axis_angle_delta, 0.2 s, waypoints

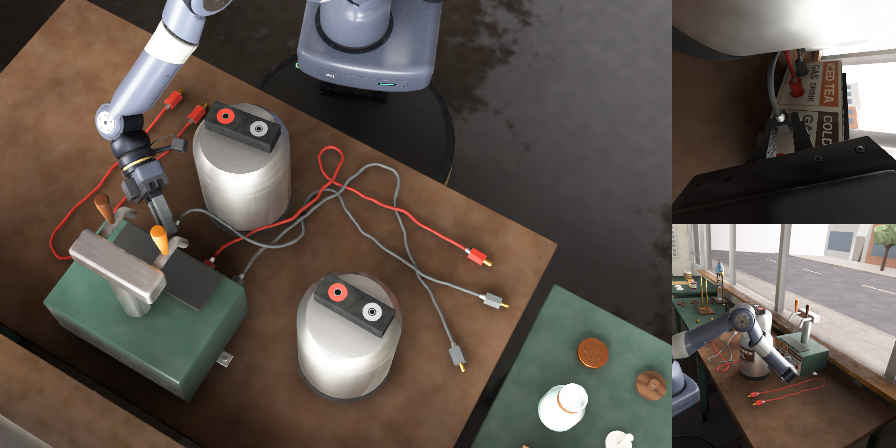R 589 -273 53, 76 55 -34, 15 36 92, 22. Camera 1224 89 1590, -41 -3 -91, -15 99 3

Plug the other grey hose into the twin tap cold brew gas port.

position: 0.6 1.2 -0.5; rotation: -0.30 -0.95 -0.02 0.5; gripper: 0.0
